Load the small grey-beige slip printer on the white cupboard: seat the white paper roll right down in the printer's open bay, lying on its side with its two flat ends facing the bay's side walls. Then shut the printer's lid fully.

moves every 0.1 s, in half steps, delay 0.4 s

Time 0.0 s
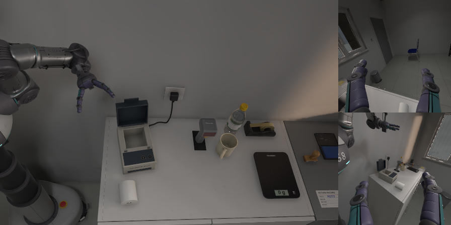C555 R399699306578507563562472427083t500450596i508549597m492549597e311686277 L468664368546507411415531458083t500550596i508451597m492451597e410637374

hold
L504508499502500499500
L511520496506500500500
L521536493511498501500
L528548489513496500500
L533564485516496499500
L537580484522496497500e551522488
L537590484525496499500e551524490
L534596483525496500500
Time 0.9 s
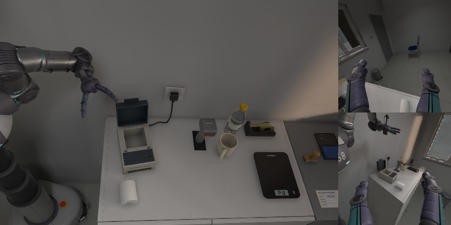C555 R399700306578507563562472427083t500450596i508549597m492549597e311686277 L472672367547513413415534459083t500550596i508451597m492451597e415639372

L530600482525496500500
L526602483525496499500
L522602485525496499500
L518602484527494498500e534562460
L512604484527494500500e524568457
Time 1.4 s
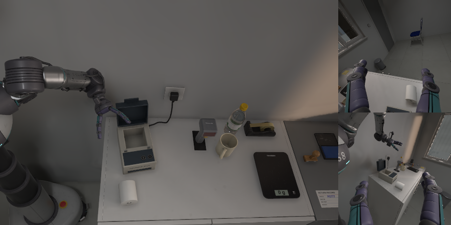C555 R399700306578507563562472427083t500450596i508549597m492549597e311686277 L482696362550531419417543465083t500550596i508451597m492451597e429647367

L507604481525496500500e520568462
L503604482525496499500e515568466
L500604485525496499500e513558475
L497604484525496499500e511556480
L497602482525496499500e513554490
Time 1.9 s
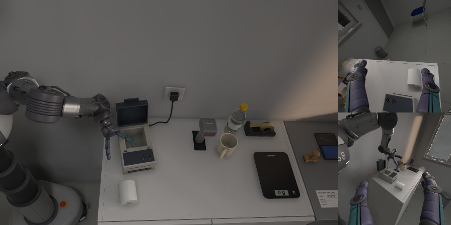C555 R399700306578507563562472427083t500450596i508549597m492549597e311686277 L486725358553549431418551473083t500550596i508451597m492451597e438664358

L496594480523496499500e507550487
L497582482519496500500e503548489
L498564486513498500500e508538498
L499548490e515528508
L500530494e511520507
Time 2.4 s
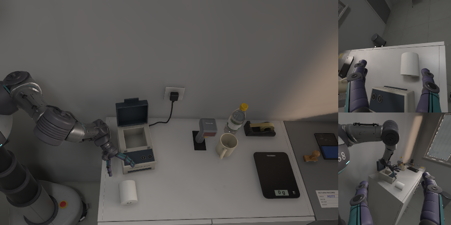C555 R399700306578507563562472427083t500450596i508549597m492549597e311686277 L486752353556562446420557482083t500550596i508451597m492451597e441680353

Le499510498
hold
L500498500
hold
L501508497t500498501i500502501m500502501
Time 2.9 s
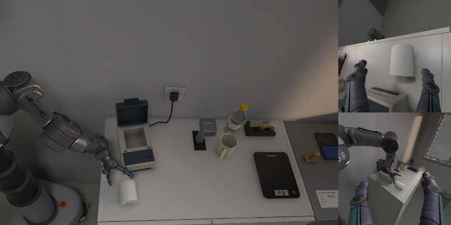C555 R399700306578507563562472427083t500450596i508549597m492549597e311686277 L486764351557565450420558484083t500550596i508451597m492451597e443687353

L504524492t500492503i500506502m500506502
L509540489t500498501i500502501m500502501
L514548485t500494502i500505502m500505502
L516548483t500489502i500508502m500508502
L516542483t500486502i500510502m500510502
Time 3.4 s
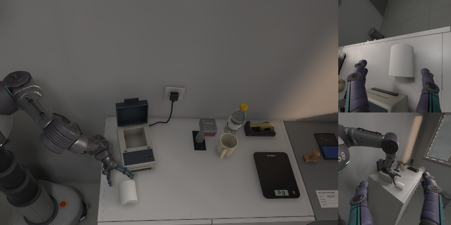C555 R399700306578507563562472427083t500450596i508549597m492549597e311686277 L486766350557565450420558484083t500548597i508452597m492452597e443689353

L514534485t500489502i500508502m500508502
L513524488t500512496i500492497m500492497
L508514491
Lm500492496
L502500499t500505498m500496498
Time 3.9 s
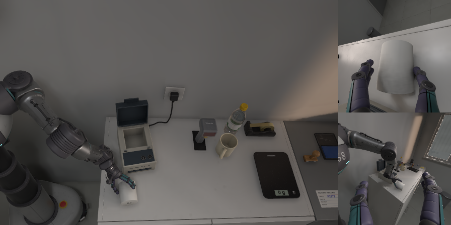C555 R399700306578507563562472427083t500450596i508549597m492549597e311686277 L490778346557565450420557484061t500534600i508463600m492462600e445700355

Lm500499499
Lt500499500m500501500
L503500501t500493500i500503500m500505501
L509500503t500490500i500507500m500508500
L509500503t500488500i500510500m500510500
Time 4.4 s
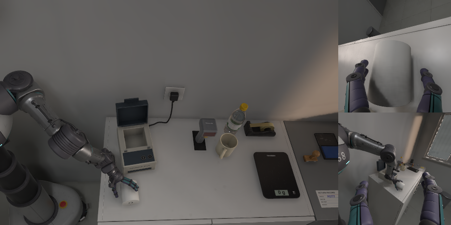C555 R399700306578507563562472427083t500450596i508549597m492549597e311686277 L491780345557565450420557484083t500548596i508453597m492452596e445702356

Lt500491500i500511500m500511500
Lt500493500i500511500m500511500
L500498500t500504500i500499500m500502500
Lt500491502i500506501m500510501
Lt500478499i500515500m500518500
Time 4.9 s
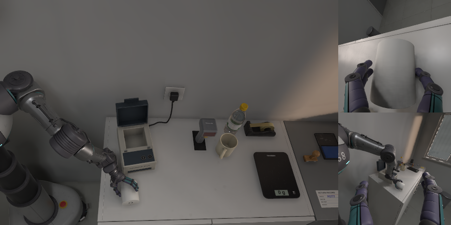C555 R399700306578507563562472427083t500450596i508549597m492549597e311686277 L493780345557565450420557484064t500537596i508462597m492462597e446702357

Lt500470497i500522499m500522499
Lm500523498
Lt500470494i500524497m500527497
hold
hold
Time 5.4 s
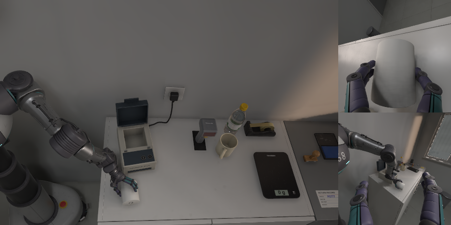C555 R399700306578507563562472427083t500450596i508549597m492549597e311686277 L493780345557565450420558484060t500536597i508466597m492464597e446702356

hold
L500498500
L500488500499496503500
L500476500497492503500
L501466502495486504500
L499460504493478504500
L498452507489472505500
L499448511488468508500
L501448516488466508500e490446495
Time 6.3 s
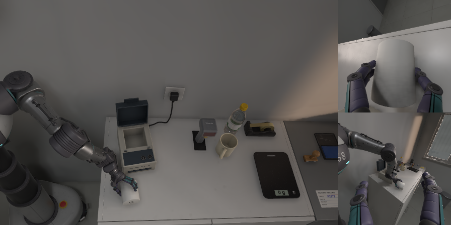C555 R399700306578507563562472427083t500450596i508549597m492549597e311686277 L493777345558566451420556480060t500536597i508467597m492465597e446697356

L501448523488464508500
L501450529488464508500
L502454533486464509500
L502460539486464509500
L501466544488464508500
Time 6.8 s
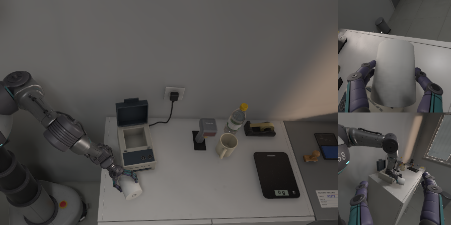C555 R399700306578507563562472427083t500450596i508549597m492549597e311686277 L493764348566565462426548453060t500536597i508467597m492465597e444684355

L502472547488464508500
L503476549488466508500
L502480552488466508500
L502484554488464508500
L502490554488464508500
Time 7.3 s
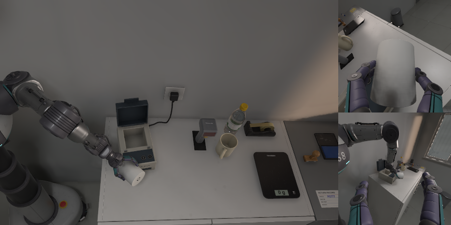C555 R399700306578507563562472427083t500450596i508549597m492549597e311686277 L493753359571567477444535425060t500536597i508467597m492465597e445672360

L502494554486464509500e513488529
L503496556486464509500
L503498556488466508500
L503502556488466508500
L502504554488464508500
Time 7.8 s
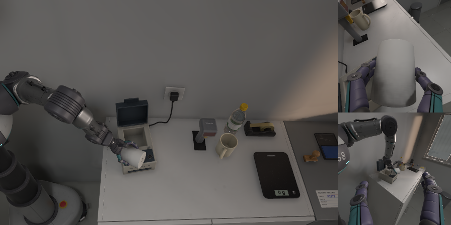C555 R399700306578507563562472427083t500450596i508549597m492549597e311686277 L494750373571570493469521407060t500536597i508467597m492465597e449666368

L502508554488464508500
L502510552488466508500
L502510546490470507500
L501508537491476505500
L502508533495484504500
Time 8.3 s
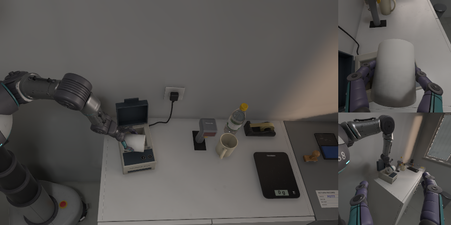C555 R399700306578507563562472427083t500450596i508549597m492549597e311685277 L495750388565576506501508400060t500536597i508467597m492465597e453665378

L503508529497492503500
L499506517
hold
hold
hold
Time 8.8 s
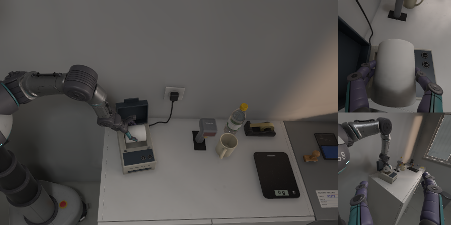C555 R399700306578507563562472427083t500450596i508549597m492549597e311685277 L495753399559580514522501403060t500536597i508467597m492465597e456666387

hold
L499510498499500498500
L499526498501500496500
L500538500501500496500
L498546501e515546493
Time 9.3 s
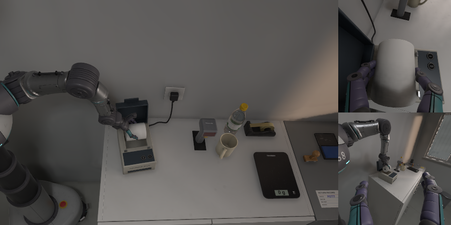C555 R399700306578507563562472427083t500450596i508549597m492549597e311685277 L495754401558580514523500403060t500536597i508467597m492465597e456666387

L498548501e513546494
L499548498e512546498
L500542500e510542497
L498534501
L498524501
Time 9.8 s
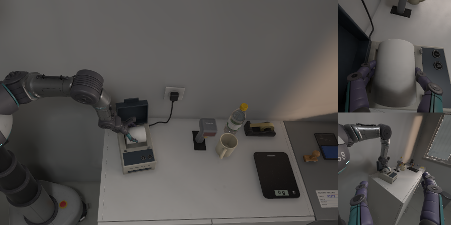C555 R399700306578507563562472427083t500450596i508549597m492549597e311686277 L495763400560579514523500403060t500536597i508467597m492465597e460677386

L498518501
hold
L500504500
hold
hold
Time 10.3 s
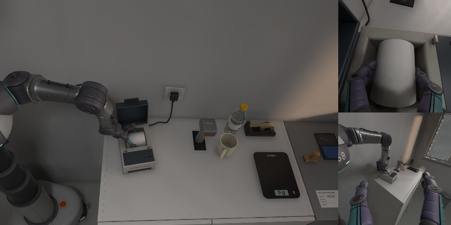C555 R399700306578507563562472427083t500450596i508549597m492549597e311686277 L495773400560579514523500403060t500536597i508467597m492465597e461685386

L500500500t500484500i500511500m500513500
L500498500500500500500t500501500i500500501m500500499
Li500499500m500499500
L502496499
L502488499t500500499i500499500m500498500
L502478499t500501500m500498500
